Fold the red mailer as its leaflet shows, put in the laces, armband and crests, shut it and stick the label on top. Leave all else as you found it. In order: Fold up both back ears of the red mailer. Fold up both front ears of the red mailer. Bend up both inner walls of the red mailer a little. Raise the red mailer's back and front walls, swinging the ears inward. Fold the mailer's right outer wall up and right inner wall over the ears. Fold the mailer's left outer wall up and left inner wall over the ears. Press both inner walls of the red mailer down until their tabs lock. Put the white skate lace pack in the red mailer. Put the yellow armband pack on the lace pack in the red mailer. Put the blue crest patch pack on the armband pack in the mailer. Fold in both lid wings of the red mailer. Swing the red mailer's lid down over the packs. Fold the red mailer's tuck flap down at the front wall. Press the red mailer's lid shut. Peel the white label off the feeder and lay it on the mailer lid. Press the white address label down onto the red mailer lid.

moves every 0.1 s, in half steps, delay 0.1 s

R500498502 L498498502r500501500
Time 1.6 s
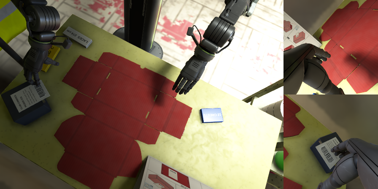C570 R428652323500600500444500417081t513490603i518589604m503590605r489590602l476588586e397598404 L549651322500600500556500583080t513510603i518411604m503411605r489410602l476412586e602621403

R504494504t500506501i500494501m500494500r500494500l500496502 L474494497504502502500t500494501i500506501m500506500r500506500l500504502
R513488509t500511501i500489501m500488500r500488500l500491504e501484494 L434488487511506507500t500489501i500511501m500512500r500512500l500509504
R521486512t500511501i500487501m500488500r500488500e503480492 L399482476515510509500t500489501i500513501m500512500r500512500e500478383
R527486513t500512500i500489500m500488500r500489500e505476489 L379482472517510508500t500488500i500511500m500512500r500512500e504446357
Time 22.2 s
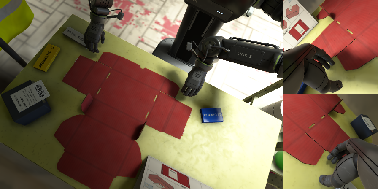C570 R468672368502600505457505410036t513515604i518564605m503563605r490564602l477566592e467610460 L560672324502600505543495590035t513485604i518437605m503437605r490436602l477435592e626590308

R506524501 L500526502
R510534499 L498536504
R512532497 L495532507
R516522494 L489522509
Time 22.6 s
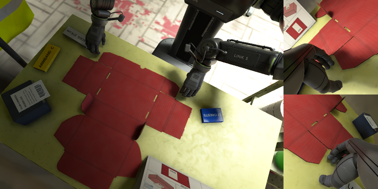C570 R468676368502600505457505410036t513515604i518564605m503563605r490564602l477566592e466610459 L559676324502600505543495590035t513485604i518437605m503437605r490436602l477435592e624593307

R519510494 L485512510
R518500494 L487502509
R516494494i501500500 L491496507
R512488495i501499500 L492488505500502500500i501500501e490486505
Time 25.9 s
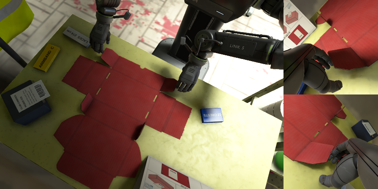C570 R475668365502600504456505410035t513515604i517563605m503563605r490564602l477566592e465609456 L552668327502600504543495590035t513485604i517437605m503437605r490436602l477435592e616583311

R557478472499484494500 L446480528504516504500e467486515
R559488472499480494500 L445490528505520506500e471502507
R561498470497476492500 L442498526505524508500e474520499
R561506472497476492500 L445506528505524508500e473530495
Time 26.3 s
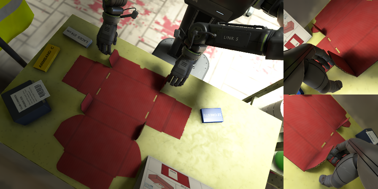C570 R483664360504600504463505407036t513515604i519564605m503563605r490564602l477566592e464606451 L544664332501600506549495587035t513485604i518437605m503437605r490436602l477435592e610580314

R557520472497476492500 L446520528505524508500e469536495
R554532474497480492500i499500500 L450534525505520508500i500500501e466538497
R544544479497484494500 L458544520505516506500e466544497
R537550484 L468550517502510504500e467556495
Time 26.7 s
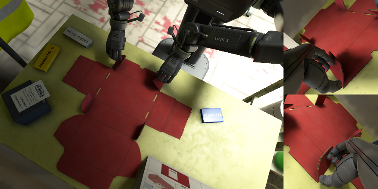C570 R492667356508600504476506403036t513515604i519564605m503563605r490564602l477566592e463605444 L534667336498600508560494580035t513485604i518437605m503437605r490436602l477435592e605585314

R527548489 L477546512e479560490
R521540492i500499500 L485540510e485552491
R514526495 L492526505500500502500i500499499e491538495
R508510497e499496488 L498510502
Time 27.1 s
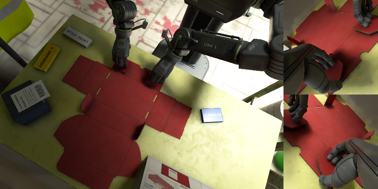C570 R497674353509600503480505402036t513515604i518563605m503563605r490564602l477566592e463608438 L529674338497600510564494577035t513485604i518437606m503437605r490436602l477435592e600593313

R500486504 L506488501i500498500
R493464507i501501501 L514464497
R475440515502504502500 L529440487500494498500
R460424524502512504500 L546426481498488496500
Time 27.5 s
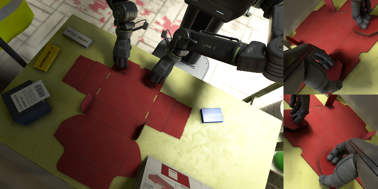C570 R497674353509600503480505402035t513515604i518563605m503563605r490564602l477566592e463607438 L529674338497599509564495577035t513485604i518436605m503437605r490436602l477435592e601594312

R445422532503520506500 L564424473495480494500e555432505
R431430535503524508500 L573430466495476492500e556418514
R412458523503522508500 L575456444495478492500i500501500e567438507
R396486506 L570486421499484492500e578472494
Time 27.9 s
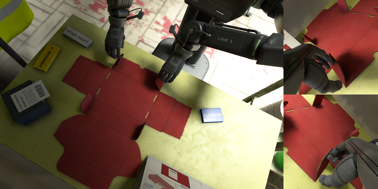C570 R489662357507600503471505404035t513515604i518563606m503563605r490564602l477566592e464604447 L538662334498600507556495582035t513485604i518436606m503437605r490436602l477435592e610584313

R386512489504508504500 L564514401501488494500e581504484
R381526478504506502500 L559528389501490494500e578520480
R381532474504506502500 L557534388502492496500e575526482
R379534474504506502500 L555534388502494496500e578542480
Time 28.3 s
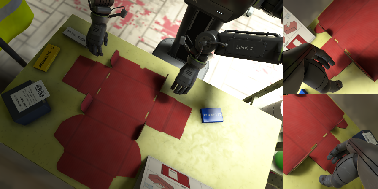C570 R471662357506600505465507407035t513515604i518563606m503563605r490564602l477566592e464605450 L549662320501600507549493587035t513485604i518437606m503437605r490436602l477435592e623582311

R379532476504506502500 L557532388502494496500e582560480
R379530476504508504500 L559530387502494496500e577556486
R381532476506510503500 L559532389504494496500e565550491
R391532477506510503500 L554532400504494496500e556548494
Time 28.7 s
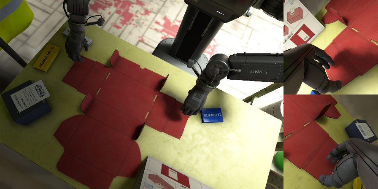C570 R451667353506600508461510408035t513515604i518563606m503563605r490564602l477566592e463605444 L557667301503600509546490588035t513485604i518437606m503437605r490436602l477435592e636589308

R424522482 L539522430502494496500e536544494
R459512490502504502500 L524512461e518530496
Le508510499
hold
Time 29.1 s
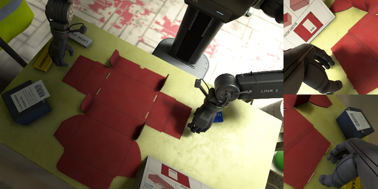C570 R437671349506599511457512410035t513515604i518563606m503563605r490564602l477566592e463606436 L564672288505599511543488589035t513485604i518437606m503437605r490436602l477435592e643596307

R500500502500500502500
hold
R502508500 L500510502
R504524500 L498526502
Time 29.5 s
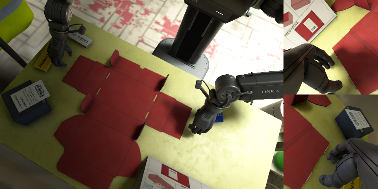C570 R436672349506599511457512410035t513515604i518563606m503563605r490564602l477566592e463606436 L565672288505599511543488590035t513485604i518437606m503437605r490436602l477435592e644596307

R508534497 L494534503
R512532497 L490532505
R516522494 L487522507
R519510494e501494488 L485512510
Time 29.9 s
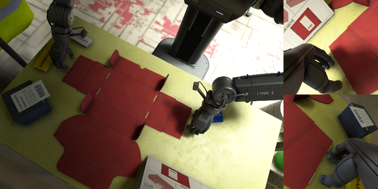C570 R437676349505599511457512410035t513515604i518563606m503563605r490564602l477566592e463607434 L564676288506599511543488590035t513485604i518437606m503437605r490436602l477435592e642599307

R518500494e501490490 L487502509
R516496494e501492492 L491496507
R512490495 L493488507
R512480495 L493480507i502499500
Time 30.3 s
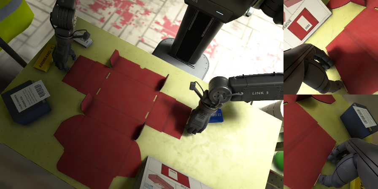C570 R438677348505599511457512411035t513515604i516563606m503563605r490564602l477566592e463606434 L562677288506599510542488590035t513485604i516437605m503437605r490436602l477435592e639599306

R512470495 L493470507i503499500
R516460494i504500499 L491462509
R517456492 L487458509i504500500e494476503
R521458492 L483458512e490474503
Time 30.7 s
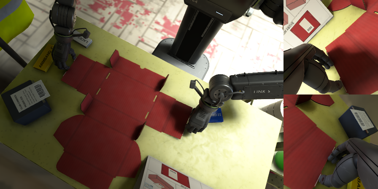C570 R439673348505599511456512411036t513515604i515563605m503563605r490564602l477566592e463605434 L562674289506599510542488590035t513485604i515437605m503437605r490436602l477435592e640598307

R525460489i505500500 L479460512i505500500
R527462489 L477462514
R516478494i505499501 L489476507502504502500i505501501
R494502505 L510500497i505501501
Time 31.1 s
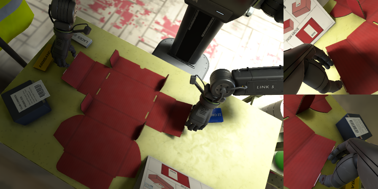C570 R441667347505599510456511411036t513515604i516564604m503563605r490564602l477566592e463603435 L559667290506599510541488590035t513485604i516436605m503437605r490436602l477435592e638594307

R475530515502498498500 L529530489
R468554519 L539554484i504501500
R472554517i502500501 L533554487
R483536512 L523538492
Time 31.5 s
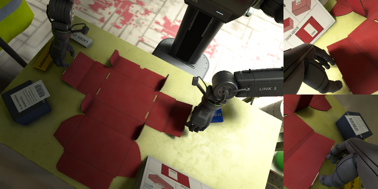C570 R438669348505599511457512411035t513515604i520563605m503563605r490564602l477566592e463604435 L562670289505599511543488590035t513485604i520437606m503437605r490436602l477435592e641596307

R493516507i498500500 Li498499500
Li497499500
Ri497500499 Li497499500
Li498500500
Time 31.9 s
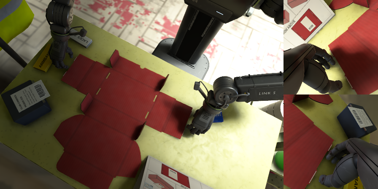C570 R436674349506599511457512411035t513515604i519563606m503563605r490564602l477566592e463606435 L565674287505599511543488589035t513485604i520437605m503437605r490436602l477435592e643599307

R502500502t500503500i499497500m500498500r500497500l500499500 L502502502t500497500i499503500m500503500r500503500l500502500
R504512500t500505500i500496500m500496500r500495500l500496500 L498512502t500495500i499505500m500505500r500505500l500505500e486502497
R506522497i500496500m500496500r500495500 L494522503i500505500m500505500r500505500
R512520495t500504500i500495500m500496500r500495500l500496500 L488520505t500496500i500505500m500505500r500505500l500505500
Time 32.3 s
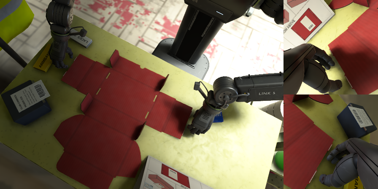C570 R436675349505599511457512411031t513517604i517561605m503562605r490561602l477565592e463606435 L565675288505599511543488589031t513482604i518439605m503439605r490439602l477437592e643599307

R515512492t500504500i500496500m500496500r500496500l500496500 L485512508t500496500i500504500m500504500l500504500
R516496494t500504499i500498500m500499500l500496500 L489496507t501490498i500506499m500503500
R512482497t501518495i500492498m500496499l500497500 L493484507t502476492i500513496m500506498r500501500
R510470497t503529488i500485495m500492497 L495472507t503474489i500515495m500507497
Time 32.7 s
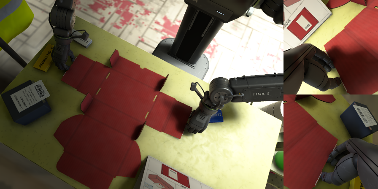C570 R438677348505599511457512411022t513522604i517556605m503557605r490556602l477559592e463607433 L563677288506599511543488589019t513477604i517445605m503444605r490444602l477442592e640599306

R512464497t504528487i500484494m500492497 L493464507t499507502i501496501m500499500
R518460494t499487504i501506502m500501501 L489460509i501490503
R523458490i501509503 L481458512i501489503
R529462487i501510503 L473462515i501492502m500498501
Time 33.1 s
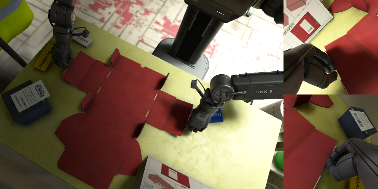C570 R439673348505599511457512411000t514541598i517549603m503551603r490556602l477558592e463605434 L562673289505599511543488590010t513470603i517449604m503446604r490444602l477442592e640597307

R523474490i501508502 Li501494501
Ri502506501 L487488507
hold
R506500497
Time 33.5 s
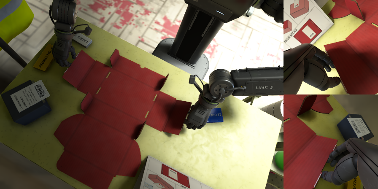C570 R442668346505599511457512411019t512524604i517556606m503555605r490556602l477558592e463604434 L559668290505599511543488590020t512477604i517443606m503444605r490444602l477442592e638595307

Li501497500
R502500500500500500500 L502500500500500500500
Li502498500
hold
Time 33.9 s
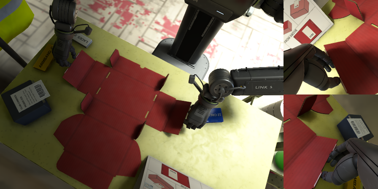C570 R442667346505599511456512411020t512523604i517556606m503555605r490556602l477558592e463604434 L558668290505599511543488590020t512477605i517443605m503444605r490444602l477442592e638595307

Ri501502500
Li501499501
R508496497 L494496505
R517492492502498500500i501501500 L487490507500502500500i501500500
R531486485 L473484515i501500500
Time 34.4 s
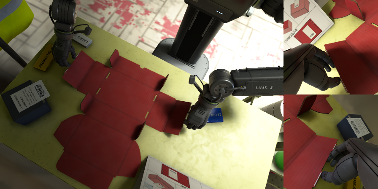C570 R442667346505599511456512411020t512523604i518557605m503555605r490556602l477558592e463604434 L558668290505599511542488590020t512477605i518443606m503444605r490444602l477442592e638595307

R546480479 L458478522
R554480474 L450478527
R556486474i502502501 L446484528502502500500
R535490484 L468490517
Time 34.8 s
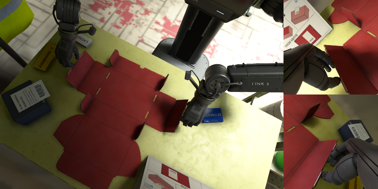C570 R447664343505599511456512411020t512523604i517556605m503555605r490556602l477558592e463602433 L553664293505599510543489590020t512477605i518444605m503444605r490444602l477442592e633593307

R498490504 L506490499
R468478517i501501501 L535480486i500499500e537486504
R462462522500498500500 L542462482
R478452516498492502500i499500500 L529454487498508500500
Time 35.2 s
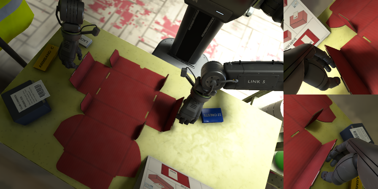C570 R449662343505599511457513411020t512523604i519557606m503555605r490556602l477558592e463602433 L551662293505599511543488589020t512477605i518444606m503444605r490444602l477442592e632593307

R499458510495480509500i499499500 L507458493496520500500
R519470506491468513500e500496524 L487470495492532503500i500501500
R531484505487462515500i499499499e501498530 L474482497492540503500
R537490506486458518500 L467490495490542505500
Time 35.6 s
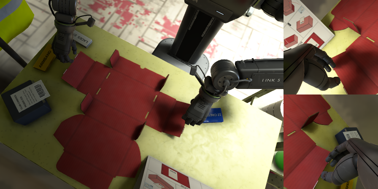C570 R447655344501600509465509407020t512523604i518557606m503555605r490556602l477558592e463601436 L554656291506599509551490585020t512477605i518444605m503444605r490444602l477442592e637590308

R541494508486458518500 L463494494490544505500
R545496510488458517500 L461496494490544505500
R547496509488458517500 L459498492490544503500
R547496509488458517500 L459498492490544503500
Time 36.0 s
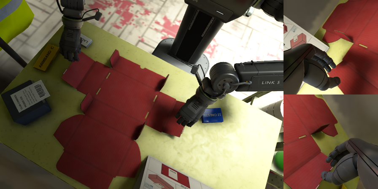C570 R452654345490599500487499401020t512523604i517556605m503555605r490556602l477558592e463602442 L548654290505600502570495571019t512477605i518445605m503444605r490444602l477442592e636591308

R549498511488456517500 L459500492490544505500
R550498513488456517500 L457500492490544505500e478506498
R552498513488456517500 L457498492490544505500e474506499
R550500513488458517500 L457500492490544505500
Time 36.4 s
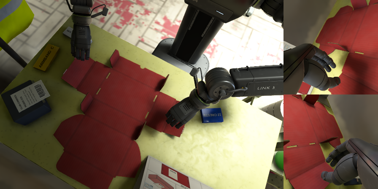C570 R460654346481598490512492401020t512523604i517556605m503555605r490556602l477558592e464604448 L540654288503600496586499551019t512477605i518445605m503444605r490444602l477442592e633592307

R550500513488458517500 L457500492488544505500
R550502513488458517500 L459500490488544505500
R550502513488458517500 L459500490490544505500
R550502515490456517500 L459500492490544505500
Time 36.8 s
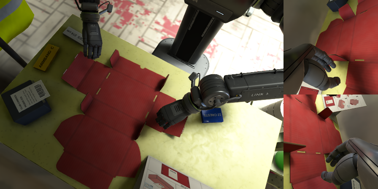C570 R467654348475594478537488408020t512523604i517556605m503555605r490556602l477558592e465606452 L533654287500599490596503528019t512477605i518445605m503444605r490444602l477442592e628595307

R548502515490456517500 L459500492490544505500
R546504515490456517500 L461502492488544505500
R544506516490458517500 L463502492490544505500
R544510518490458517500 L465504493490544505500
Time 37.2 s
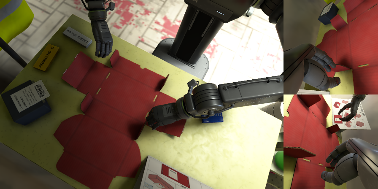C570 R475655350473590465559487421020t512523604i517556605m503555605r490556602l477558592e465608456 L526655285494599485600506503019t512477605i518445605m503444605r490444602l477442592e623600306

R540510518490456517500 L467506493490544505500
R538514518490456517500 L469510495488544505500
R530520515490456517500 L475514494488544505500
R523520512489462515500 L484516498490538503500
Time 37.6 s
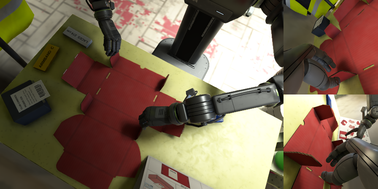C570 R481656353474585454578490438020t512523604i517556605m503555605r490556602l477558592e466610459 L519656283488598482597508478019t512477605i518445605m503444605r490444602l477442592e617607306

L492510499494524503500
hold
hold
hold
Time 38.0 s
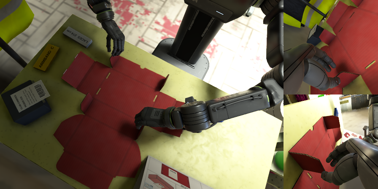C570 R484659354477581446587493452020t512523604i517556605m503555605r490556602l477558592e466610459 L517658283484597481592508462019t512477605i518445605m503444605r490444602l477442592e614612307

hold
R497516490t500502500i500499500m500499500r500497500l500497500 L498520496t500498500i500503500m500502500r500502500l500503500e488508503
R494532481t500505500i500496500m500496500r500495500l500494500 L495538492500502502500t500495500i500505500m500505500r500505500l500505500e486520505
R494538479r500495500e490494463 L495544492i500505500m500505500r500505500l500505500e486518505
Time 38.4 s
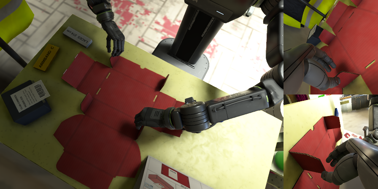C570 R484660353477581446588493452018t512524604i517555605m503555605r490554602l477556592e466610459 L516659282483597481592508461018t512476605i518446605m503445605r490445602l477444592e613612307

R494530482t500504500i500496500m500496500r500494500l500494500 L497536492t500495500i500506500m500505500r500505500l500506500e488522505
R497516490t500504500i500496500m500496500r500495500l500494500 L500520496t500495500i500506500m500505500r500505500l500506500
Rt500504500i500496500m500496500r500494500l500494500 Lt500495500i500506500m500505500r500505500l500506500
Rt500504500i500495500m500496500r500494500l500494500 Lt500495500i499506500m500505500r500505500l500506500
